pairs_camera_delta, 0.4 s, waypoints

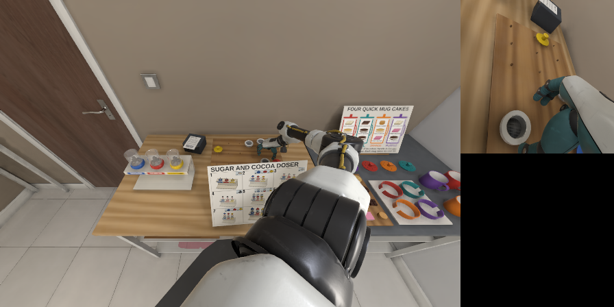R 214 11 915, 0 67 74, -88 -36 33, 69, tips 15 5 124, 24 88 126, 7 89 125, -10 40 66, -21 39 60. Base. Head -49 47. Camera 757, 0 -68 -73

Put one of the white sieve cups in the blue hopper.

position x=+5 y=+19 z=+4 rotation rx=-0.3 ry=+0.0 rz=+0.0 thumb thumb_x=+0 thumb_y=+0 thumb_z=+0 index index_x=+0 index_y=+0 index_z=+0 middle middle_x=+0 middle_y=+0 middle_z=+0 ring ring_x=+0 ring_y=+1 ring_z=+0 little little_x=+1 little_y=-1 little_z=-1 | base forward=+0 left=+0 turn_left=+0.0
